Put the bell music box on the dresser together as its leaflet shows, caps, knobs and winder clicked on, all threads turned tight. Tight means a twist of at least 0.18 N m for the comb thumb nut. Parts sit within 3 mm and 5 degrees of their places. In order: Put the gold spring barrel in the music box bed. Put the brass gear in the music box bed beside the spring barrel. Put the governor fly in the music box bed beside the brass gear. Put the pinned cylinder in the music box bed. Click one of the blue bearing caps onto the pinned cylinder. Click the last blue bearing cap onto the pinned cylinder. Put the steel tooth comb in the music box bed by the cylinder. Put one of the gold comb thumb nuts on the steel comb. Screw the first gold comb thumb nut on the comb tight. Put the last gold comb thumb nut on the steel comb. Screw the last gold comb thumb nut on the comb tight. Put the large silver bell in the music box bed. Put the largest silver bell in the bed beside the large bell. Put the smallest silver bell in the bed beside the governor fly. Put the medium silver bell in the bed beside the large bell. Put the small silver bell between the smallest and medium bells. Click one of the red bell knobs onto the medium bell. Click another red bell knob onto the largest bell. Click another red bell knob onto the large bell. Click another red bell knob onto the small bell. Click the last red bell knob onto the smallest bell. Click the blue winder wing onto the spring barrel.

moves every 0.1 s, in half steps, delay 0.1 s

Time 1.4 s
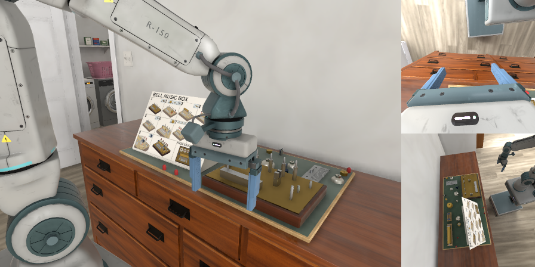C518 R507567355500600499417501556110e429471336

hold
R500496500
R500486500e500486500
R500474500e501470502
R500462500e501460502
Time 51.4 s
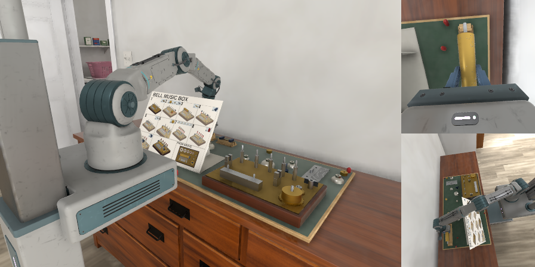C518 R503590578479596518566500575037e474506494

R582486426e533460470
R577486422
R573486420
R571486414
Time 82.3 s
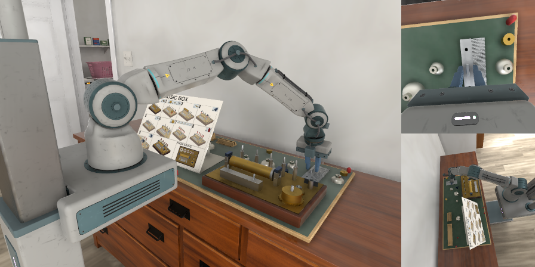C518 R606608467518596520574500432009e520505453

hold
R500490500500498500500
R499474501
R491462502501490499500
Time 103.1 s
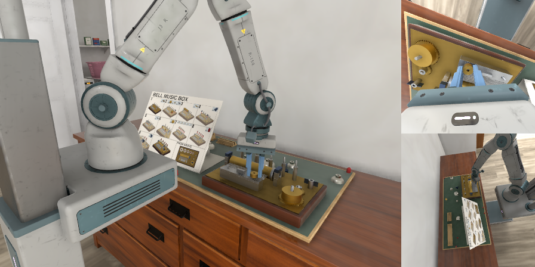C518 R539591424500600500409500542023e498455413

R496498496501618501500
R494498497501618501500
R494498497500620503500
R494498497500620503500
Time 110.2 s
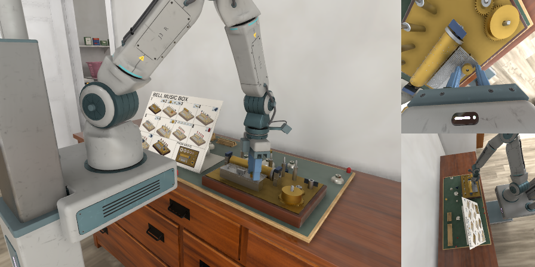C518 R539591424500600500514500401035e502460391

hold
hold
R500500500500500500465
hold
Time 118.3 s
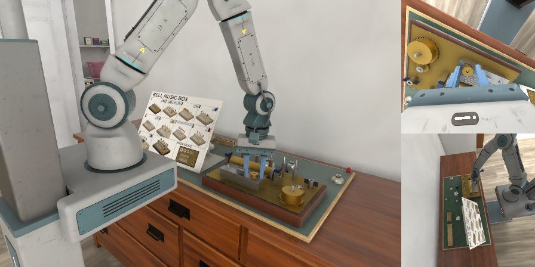C518 R539592424500600500401500511035e499455411

R500500500500382500500
R500500500500384500500
R500500500500404500500
R499500499500426500500
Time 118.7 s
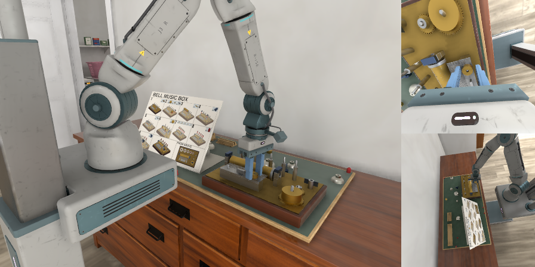C518 R539592424500600500427500432035e500456402

R499502501500448500500
R500500500500468500500
R500500500500486500500
hold
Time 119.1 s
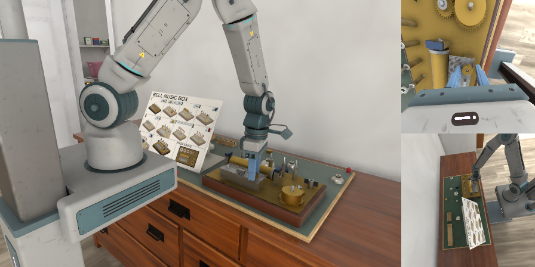C518 R539592424500600500454500411035e501457398

hold
hold
R500500500500500500465
hold
hold
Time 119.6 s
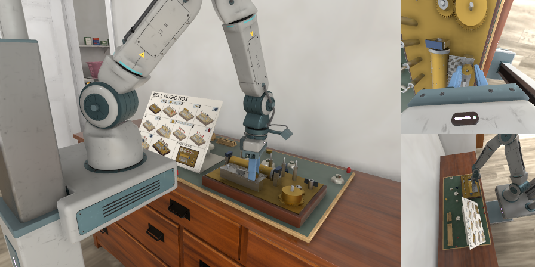C518 R539592424500600500455500411023e501458398

hold
R497500497500512500500
R497500497500532500500
R497500497500560500500
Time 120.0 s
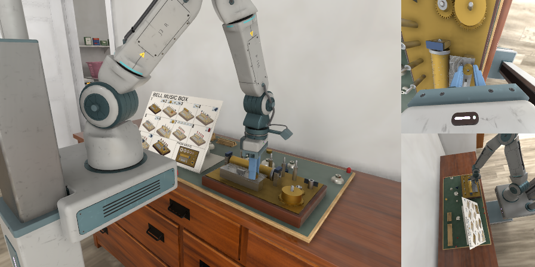C518 R539592424500600500449500414023e501457398

R497500497500588500500
R497498497500604500500
R497498497500610500500
R497498497500612500500
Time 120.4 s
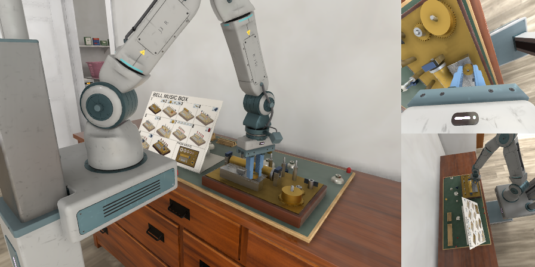C518 R539592424500600500407500462023e500456404

R497498497500614500500
R497498497500612500500
R497498497500612500500
R497498497500612500500
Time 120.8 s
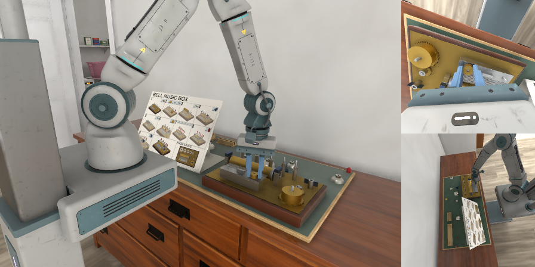C518 R539592424500600500410500543023e499455413

R496498498500612500500
R496498498501612501500
R496498498501612501500
R496498498501612501500
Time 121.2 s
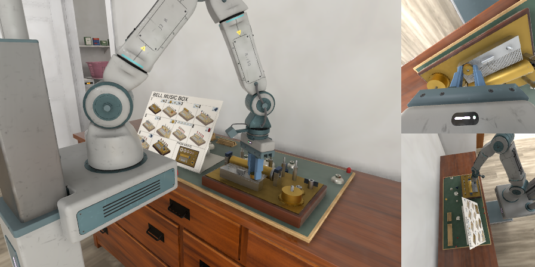C518 R539592424500600500470500595023e497455420

R494498500501612501500
R494498500501612501500
R496498501501612501500
R496498501501612501500
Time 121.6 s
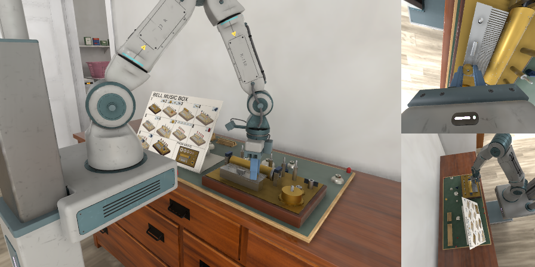C518 R539592424500600500550500587023e496456429

R496498501501612501500
R497498503503612500500
R497498503503612500500
R498498504500606500500
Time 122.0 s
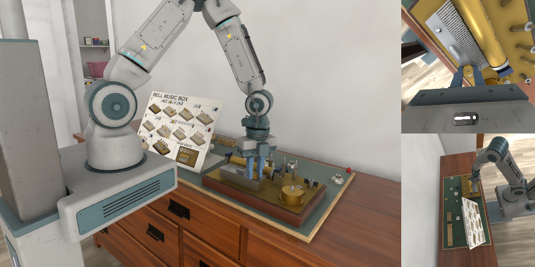C518 R539592423500600500598500522023e495458437

R498498504500592500500
R498498504501576499500
R500498503501556499500
R500498503503542500500
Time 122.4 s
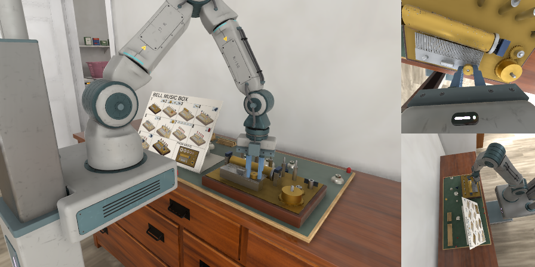C518 R539592423500600500592500460023e493460445

R500498503503538500500
R501498504500538500500
R501498504500538500500
R501498504500538500500
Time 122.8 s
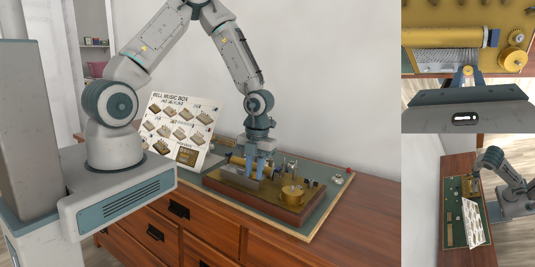C518 R538592423500600500577500436023e493461448

R501498504501538499500
R501498504501534499500
R500500500500500500500
hold
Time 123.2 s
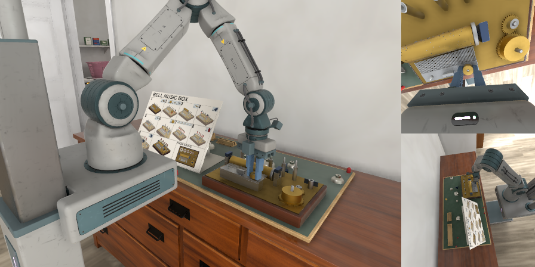C518 R538592423500600500561500420023e492463451

hold
hold
hold
R500500500500498500515
hold
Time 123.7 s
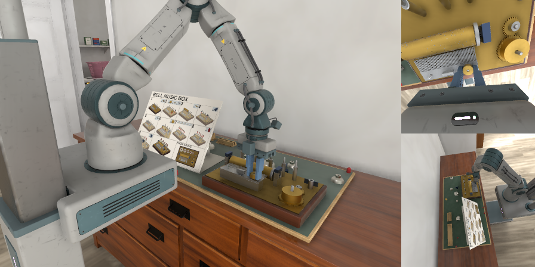C518 R538592423500600500564500423023e492463451

hold
hold
hold
R500488500
R499470501
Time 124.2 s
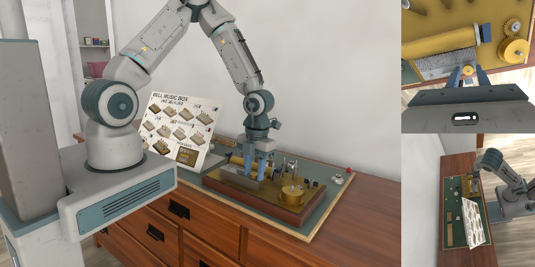C518 R538592423500600500565500424038e492463451

R502456509500498500500
R506450522501494499500
R518460546503486497500
R528478572504478496500
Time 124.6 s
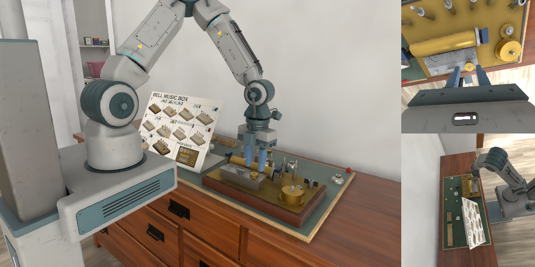C518 R539584426501600500566500425038e486458451

R535492592504470496500
R542496603506468495500
R543498607509468495500
R543498607509466495500
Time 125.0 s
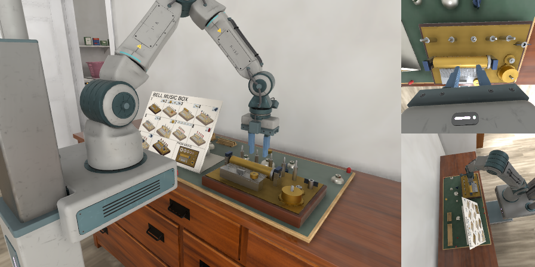C518 R547581444503600504580500440038e484459455

R540502604509466495500
R539506602509468495500
R539516602509468498500
R540526601509468498500
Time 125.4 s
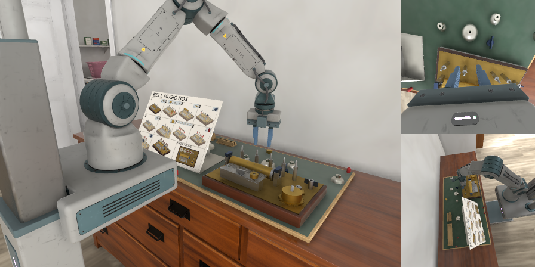C518 R556581467505599511592500462038e486464460

R540532601509468498500
R540534601510468496500
R539534602510468499500
R540534601510470499500
